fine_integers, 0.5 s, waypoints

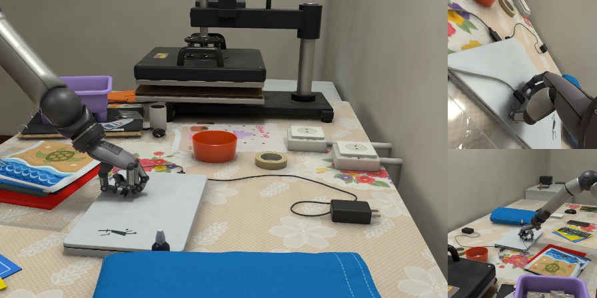R 377 -582 22, 0 -5 -100, 73 -68 3, 15, tips 14 20 91, 14 59 92, 5 36 62, -8 34 55. Camera 5 -1340 430, 59 72 -35, 78 -63 2
37719,-58215,2243,28402,12330,-259,1527,1426,1974,9077,1403,5888,9207,547,3634,6201,-829,3390,5509

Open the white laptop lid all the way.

37731,-58218,2255,28401,12328,-257,564,1426,2474,9077,1538,4878,9225,548,3634,6173,-827,3390,5519
